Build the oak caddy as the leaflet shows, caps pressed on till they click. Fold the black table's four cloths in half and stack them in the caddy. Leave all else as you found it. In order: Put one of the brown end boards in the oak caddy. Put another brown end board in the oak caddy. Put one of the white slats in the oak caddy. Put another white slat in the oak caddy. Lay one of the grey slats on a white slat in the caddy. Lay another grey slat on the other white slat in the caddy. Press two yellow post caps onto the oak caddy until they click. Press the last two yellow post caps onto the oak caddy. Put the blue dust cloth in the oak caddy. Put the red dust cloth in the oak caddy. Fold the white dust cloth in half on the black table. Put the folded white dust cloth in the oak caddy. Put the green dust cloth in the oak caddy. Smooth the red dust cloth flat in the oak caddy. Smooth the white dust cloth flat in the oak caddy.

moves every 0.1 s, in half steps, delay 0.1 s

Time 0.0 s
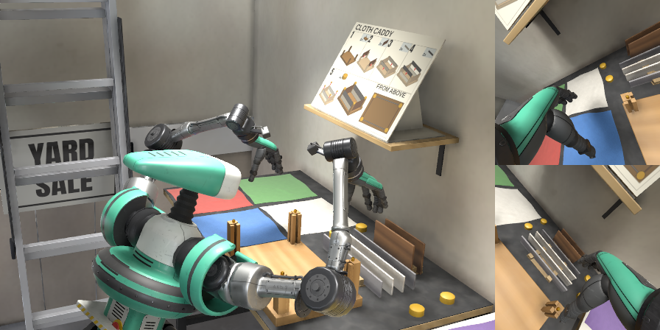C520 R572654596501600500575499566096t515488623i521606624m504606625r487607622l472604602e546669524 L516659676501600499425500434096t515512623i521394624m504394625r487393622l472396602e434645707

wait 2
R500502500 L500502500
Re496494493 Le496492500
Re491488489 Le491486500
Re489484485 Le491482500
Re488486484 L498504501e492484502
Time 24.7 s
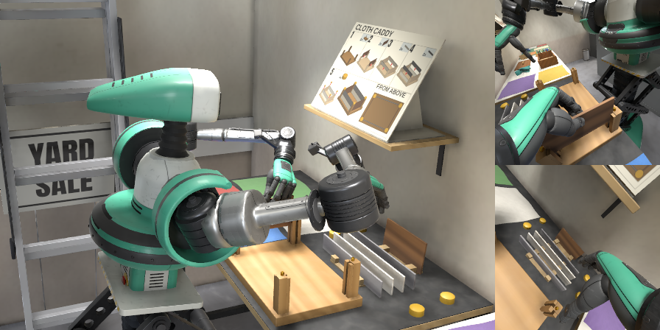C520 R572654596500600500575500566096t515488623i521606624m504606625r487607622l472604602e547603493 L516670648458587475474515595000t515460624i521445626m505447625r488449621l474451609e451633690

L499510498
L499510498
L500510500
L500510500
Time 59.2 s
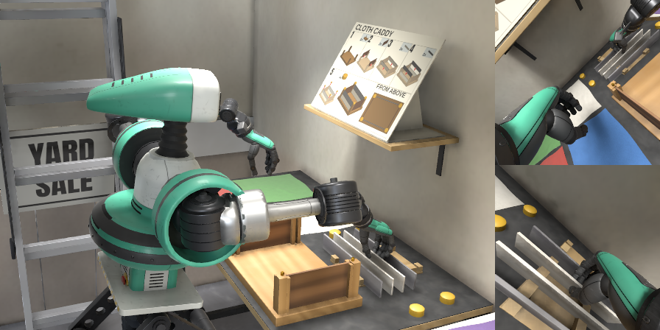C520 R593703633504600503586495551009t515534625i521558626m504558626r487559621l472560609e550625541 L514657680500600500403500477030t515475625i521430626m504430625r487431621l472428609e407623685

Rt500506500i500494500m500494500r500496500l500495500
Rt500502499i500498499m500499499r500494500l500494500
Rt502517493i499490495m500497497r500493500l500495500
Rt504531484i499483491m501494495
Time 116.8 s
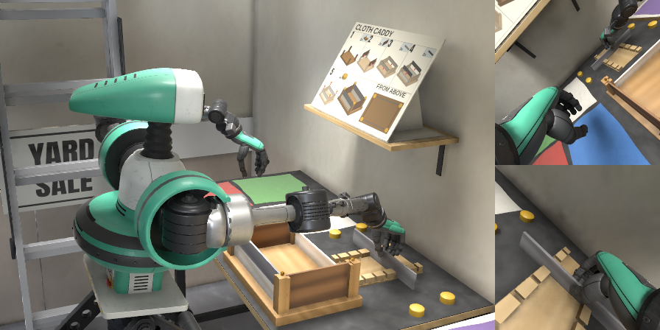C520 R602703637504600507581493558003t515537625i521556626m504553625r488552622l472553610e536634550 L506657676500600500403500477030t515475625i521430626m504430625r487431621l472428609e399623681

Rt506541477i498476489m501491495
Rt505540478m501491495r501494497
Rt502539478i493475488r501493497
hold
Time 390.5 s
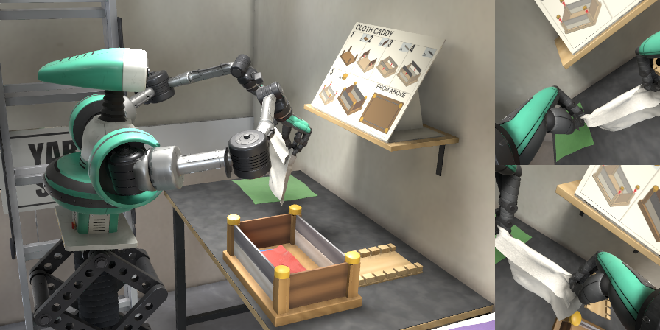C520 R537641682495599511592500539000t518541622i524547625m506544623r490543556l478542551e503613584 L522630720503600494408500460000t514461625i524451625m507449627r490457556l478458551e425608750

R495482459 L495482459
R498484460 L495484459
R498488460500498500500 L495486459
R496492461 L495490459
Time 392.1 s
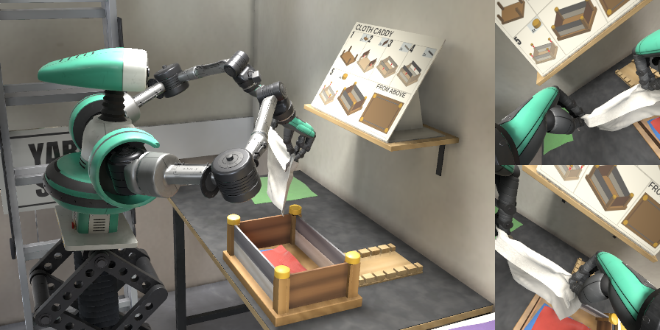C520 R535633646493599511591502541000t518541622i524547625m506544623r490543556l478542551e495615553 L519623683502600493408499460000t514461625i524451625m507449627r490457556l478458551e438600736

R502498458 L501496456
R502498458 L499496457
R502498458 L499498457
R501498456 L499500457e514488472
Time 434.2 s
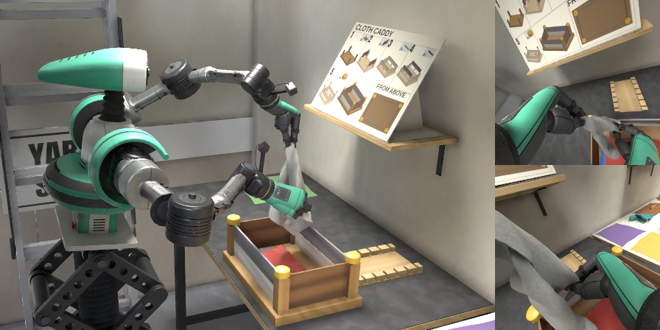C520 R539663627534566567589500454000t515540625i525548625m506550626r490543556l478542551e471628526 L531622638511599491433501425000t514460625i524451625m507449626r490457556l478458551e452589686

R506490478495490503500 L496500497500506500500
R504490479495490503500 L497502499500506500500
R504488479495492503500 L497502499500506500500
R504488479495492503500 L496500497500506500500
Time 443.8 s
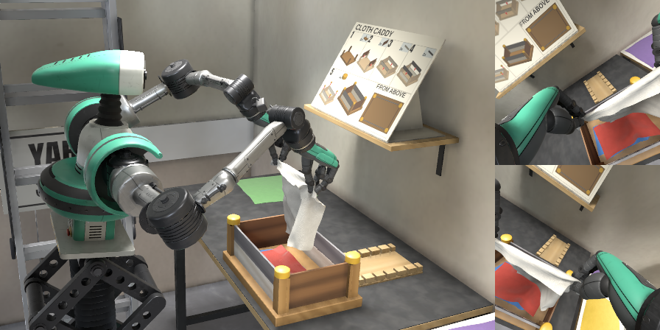C520 R542631577495599512592500540000t516540625i525549625m506549625r490543556l478542551e467622510 L522629621503600492408500461000t513460625i524451625m507449627r490457556l478458551e451589688

R500498509500500500500 B495489500
R502498508
hold
hold
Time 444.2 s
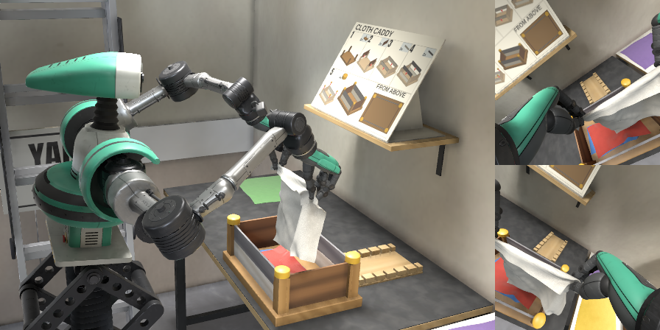C520 R542631571495599512592500540000t516540625i525549625m506549625r490543556l478542551e467622504 L522629615503600492408500461000t513460625i524451625m507449627r490457556l478458551e451589681

hold
hold
R499500498 L499500498
R498500501500500500500
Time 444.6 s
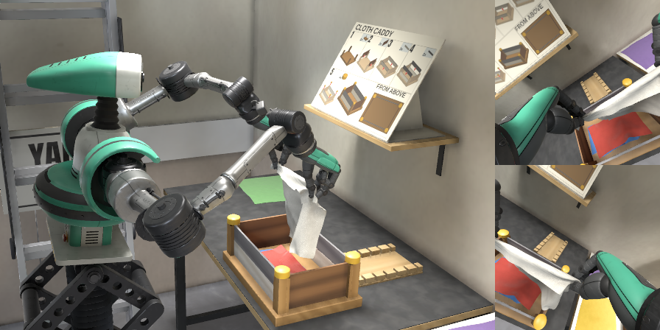C520 R542630572495599512592500540000t516540625i525549625m506549625r490543556l478542551e467622504 L522629615503600492408500461000t513460625i524451625m507449627r490457556l478458551e451589681

hold
R500498500 L499498503
hold
hold
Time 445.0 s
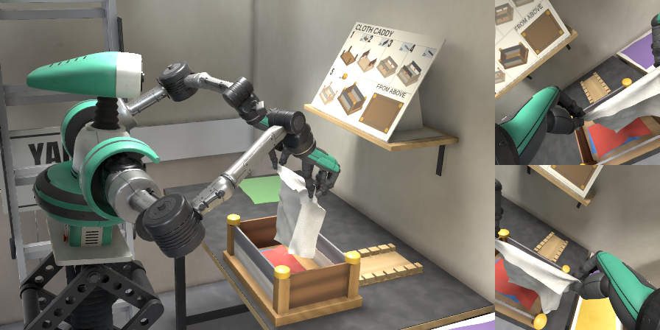C520 R541631572495599512592500540000t516540625i525549625m506549625r490543556l478542551e467622504 L522629616503600492408500461000t513460625i524451625m507449627r490457556l478458551e451589681

hold
R499498507 L499498510
R497496520 L497496520
R495496532 L495494532
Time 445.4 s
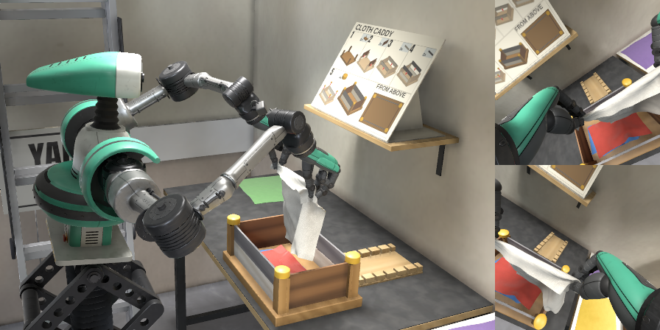C520 R541630572495599512592500540000t516540625i525549625m506549625r490543556l478542551e468622504 L522628616503600492408500461000t513460625i524451625m507449627r490457556l478458551e451589682

R492494543 L495492544
R491492553 L494490551
R491492558 L494490554
R491494558499500498500 L495492556
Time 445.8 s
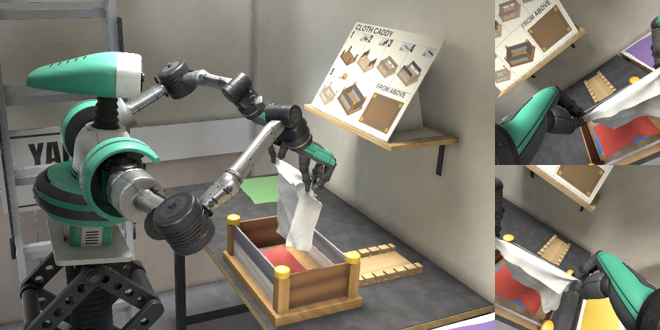C520 R540629581495599512592500540000t516540625i525549625m506549625r490543556l478542551e473622507 L521627624503600492408500461000t513460625i524451625m507449627r490457556l478458551e449589689

R491494558 L496492555e480498543
R491496558500502500500 L496492555e480498541
R494496558 L495492556e478500542
R494496558500500500500 L495494556
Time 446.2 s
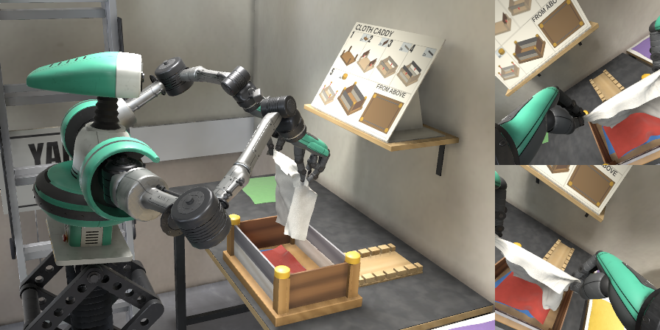C520 R538628594495599512592500539000t516540625i525549625m506549625r490543556l478542551e480621514 L520625637504600492408500461000t513460625i524451625m507449627r490457556l478458551e444589699

R494496558 L496494555
R494498558 L496496555
R493498557 L496498555
R493498557 L497498557
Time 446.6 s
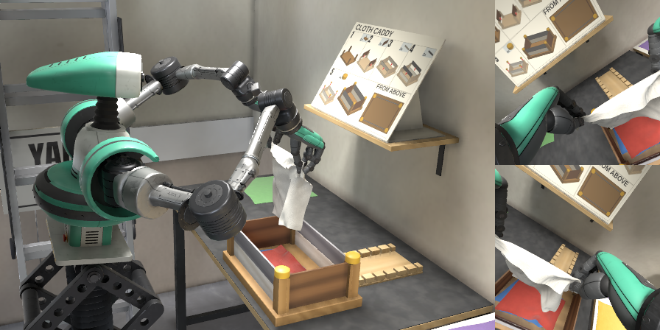C520 R537628607495599512592500539000t516540625i525549625m506549625r490543556l478542551e488621522 L519624649504600492408500461000t513460625i524451625m507449627r490457556l478458551e440590708

R494500558 L497498557
R494500558e525488541 L495498558501500502500e475506533
R495500558 L496500559e474506531
R495500560 L496500559e472508532
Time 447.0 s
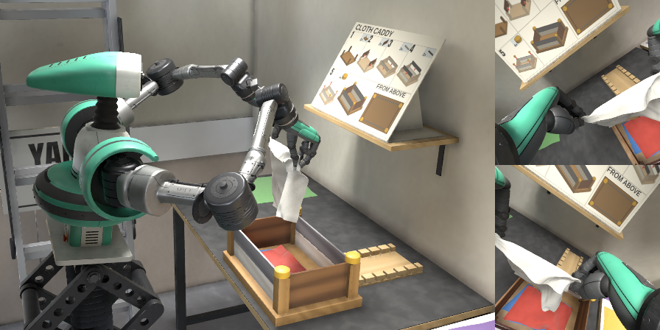C520 R535628619495599511592500539000t516540625i525549625m506549625r490543556l478542551e494619531 L518624661503600492408500461000t513460625i524451625m507449627r490457556l478458551e435593716

R495502560 L496500559
R496500562 L497500561
R497502561 L496502562
R497504561499500498500 L496502562
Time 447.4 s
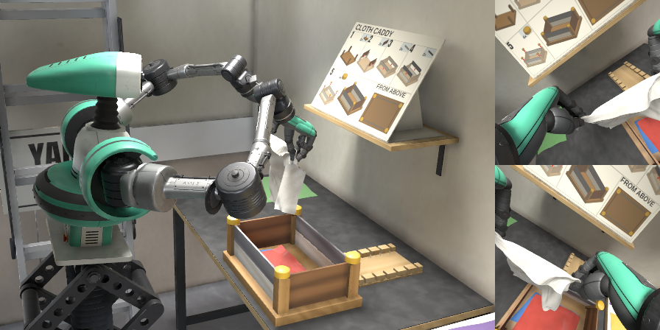C520 R534628633495599512592500539000t516540625i525549625m506549625r490543556l478542551e499618542 L518624674503600492408500461000t513460625i524451625m507449627r490457556l478458551e429595722

R496504559 L497502561
R498504558 L499502560
R500504557 L499502560e474508519
R500504557 L501502559e475504516
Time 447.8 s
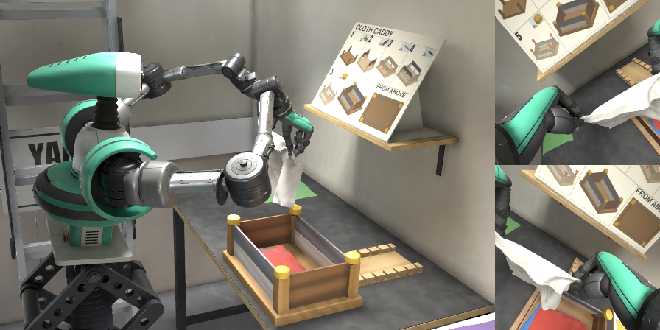C520 R534629646495599511592500539000t516540625i525549625m506549625r490543556l478542551e502616553 L517625688503600492408500461000t513460625i524451625m507449627r490457556l478458551e424599728

R499506556 L502502556
R501504555 L501504555
R501506552 L502506554
R505508550 L506506552
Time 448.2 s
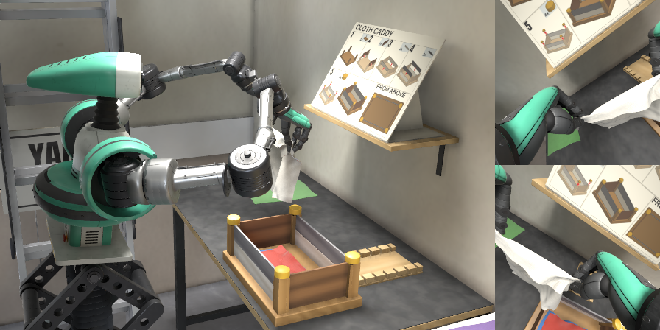C520 R534630658495599511592500539000t516540625i525549625m506549625r490543556l478542551e503615564 L517626701503600492408500461000t513460625i524451625m507449627r490457556l478458551e419600731

R506512547 L508508551
R504516548 L508512551
R504524548 L508520551
R504534548 L509528550
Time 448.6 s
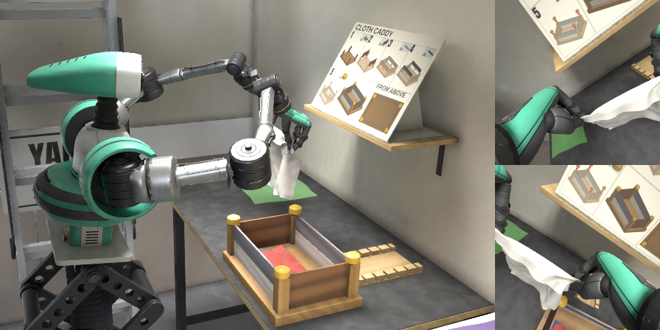C520 R535633669495599511592500539000t516540625i525549625m506549625r490543556l478542551e503615574 L519628712503600492408500461000t513460625i524451625m507449627r490457556l478458551e417603733

R506540547 L512534550
R509544545 L513538548
R512548542 L514540542
R515546535 L519542538e504510500
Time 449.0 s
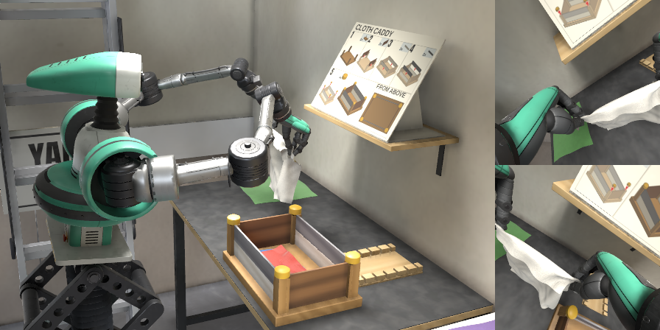C520 R536642680495599511592501539000t516540625i525549625m506549625r490543556l478542551e502617583 L522635723503600492408500461000t513460625i524451625m507449627r490457556l478458551e417608735

R518544529 L520540532
R523540524 L524536526
R526538522 L525538520
R531538522 L527538519
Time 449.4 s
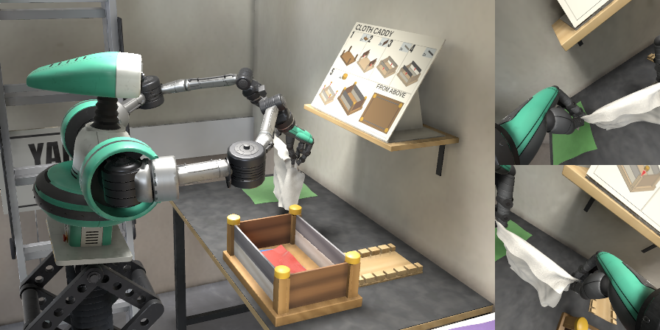C520 R540651687495599511592501539000t516540625i525549625m506549625r490543556l478542551e501621590 L526644730503600492408500461000t513460625i524451625m507449627r490457556l478458551e419610734

R533538523 L528538521
R537536521 L529540518
R539536520 L528540517
R535534517 L526536513
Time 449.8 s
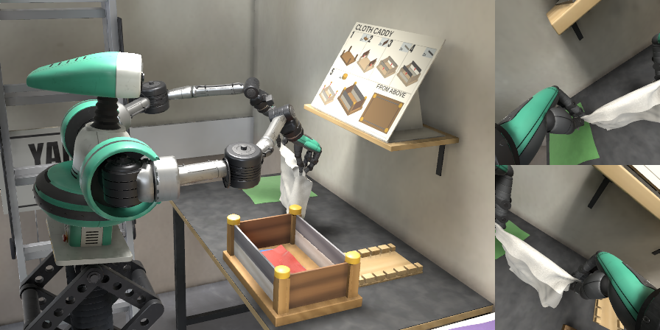C520 R547660692495599511592501539000t516540625i525549625m506549625r490543556l478542551e498624597 L532653735503600492408500461000t513460625i524451625m507449627r490457556l478458551e424614733

R530528513 L522530511
R521518509501500497500 L516520507
R512510505 L509510504
R505504502 L504502503
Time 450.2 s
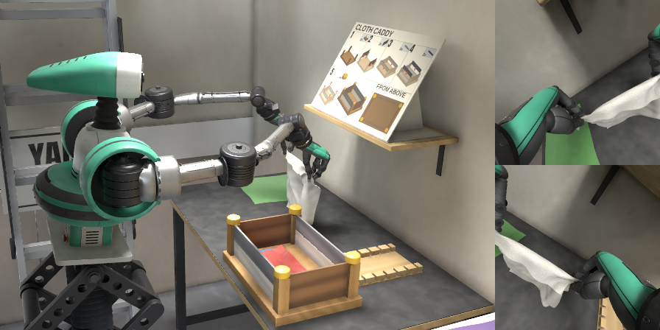C520 R554666695495599511592500539000t516540625i525549625m506549625r490543556l478542551e495626604 L538660737503600492408500461000t513460625i524451625m507449627r490457556l478458551e429617730

L500500500
R500498500
hold
hold
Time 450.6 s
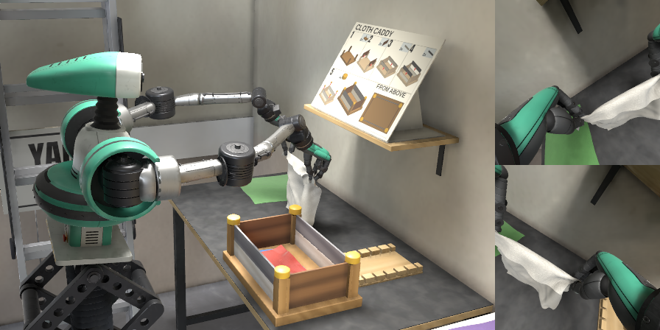C520 R555667696495599511592500539000t516540625i525549625m506549625r490543556l478542551e494626605 L538660738503600492408500460000t513460625i524451625m507449627r490457556l478458551e429618730

hold
hold
hold
R498498501
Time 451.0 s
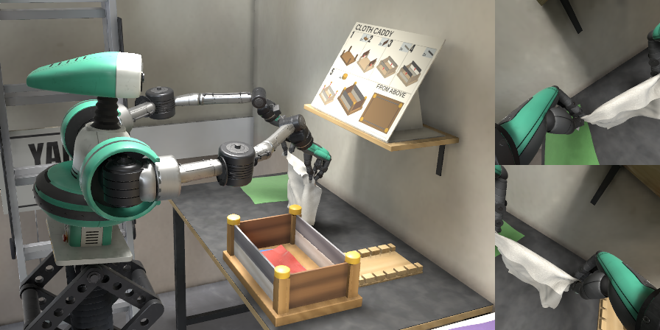C520 R555667696496599511592500539000t516540625i525549625m506549625r490543556l478542551e494626605 L538660738503600492408500460000t513460625i524451625m507449627r490457556l478458551e429618730

hold
hold
L500498500
hold
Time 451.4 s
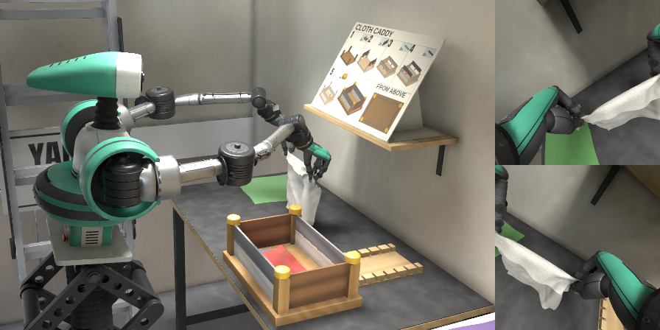C520 R555667696496599511592500539000t516540625i525549625m506549625r490543556l478542551e494626605 L538660738503600492408500460000t513460625i524451625m507449627r490457556l478458551e429618730

L500498500500502500500
hold
hold
hold
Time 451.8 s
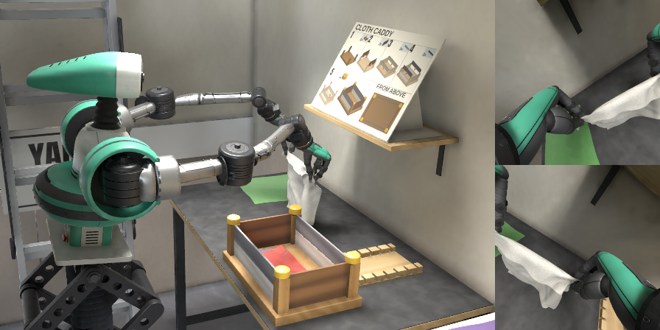C520 R555667696496599511592500539000t516540625i525549625m506549625r490543556l478542551e494626605 L538660738503600492408500461000t513460625i524451625m507449627r490457556l478458551e429618730

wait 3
R497504499 L497504499
R495508498 L494508497
R491514496 L489512497
R486516496 L486516496
R484520495 L485520494
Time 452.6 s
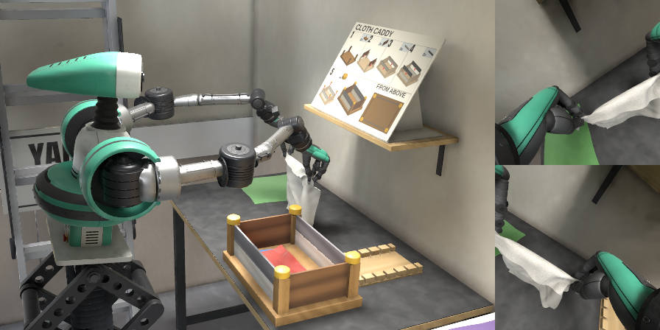C520 R554669696496599512592500539000t516540625i525549625m506549625r490543556l478542551e495627604 L537662737503600492408500461000t513460625i524451625m507449627r490457556l478458551e428618731

R484522495 L483522494e481498511
R484522495 L482522492e481500511
R483520494 L482520492
R482520492 L480522493
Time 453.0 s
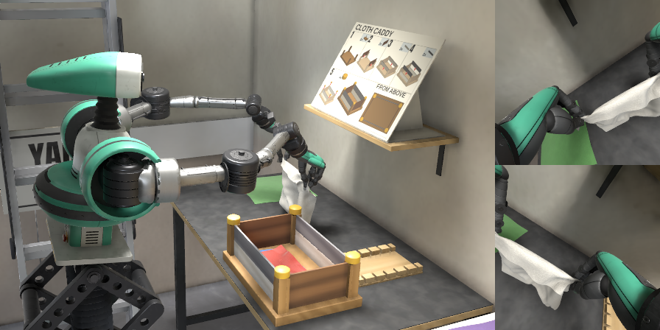C520 R550673695496599511592500539000t516540625i525549625m506549625r490543556l478542551e497630600 L534666736504600492408500461000t513460625i524451625m507449627r490457556l478458551e424619733

R482520492 L480522493
R482520492499500503500 L482520492
R482518492 L482520492
R480518493500500500500 L479520491498502501500
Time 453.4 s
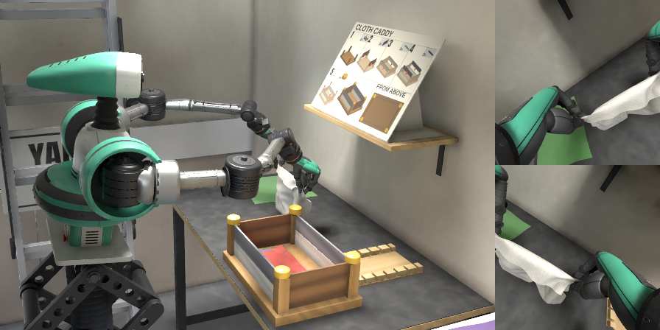C520 R546678693495599511592500539000t516540625i525549625m506549625r490543556l478542551e498632596 L529671734503600492408500461000t513460625i524451625m507449627r490457556l478458551e420621735

R482518492 L479520491
R482518492 L480518493
R482518492 L481518490500500500500
R482518492 L479520491
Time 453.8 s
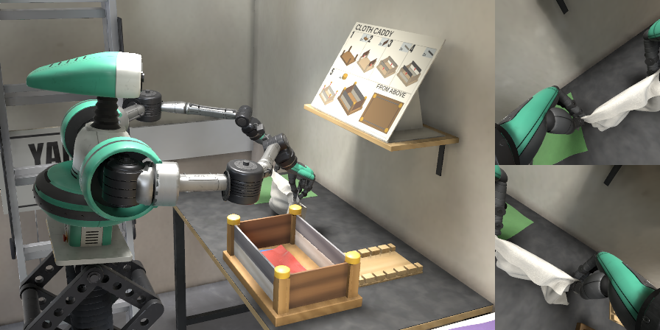C520 R542682691495599512592500539000t516540625i525549625m506549625r490543556l478542551e499634593 L525676733503600492408500462000t513460625i524451625m507449627r490457556l478458551e416622737

R480516493 L479520491
R482516492 L480520493
R482518492 L481520490
R482518492 L481520490
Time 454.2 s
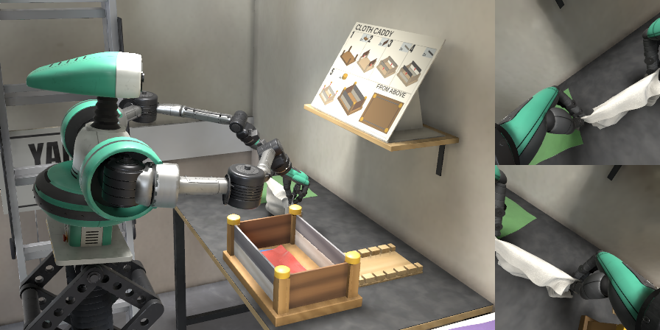C520 R538686690495599512592500539000t516540625i525549625m506549625r490543556l478542551e500636590 L521680731503600492408500461000t513460625i524451625m507449627r490457556l478458551e413624739

R482518492 L480518493e482498505
R482518492 L479518491
R482518492 L479518491
R480518493 L479520491
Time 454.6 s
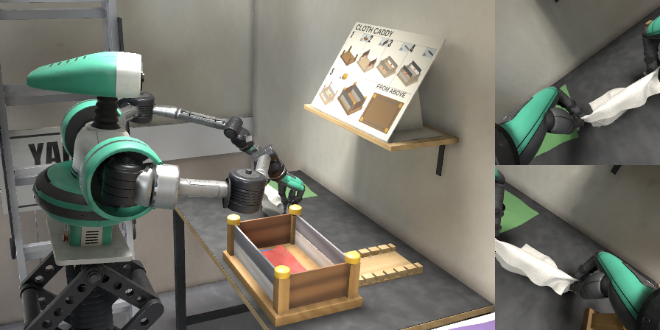C520 R534690688495599511592500539000t516540625i525549625m506549625r490543556l478542551e500638587 L517684729503600492408500461000t513460625i524451625m507449627r490457556l478458551e409624740

R480516493 L480518493
R482516492 L479518491
R482516492 L479520491
R482516492 L479520491
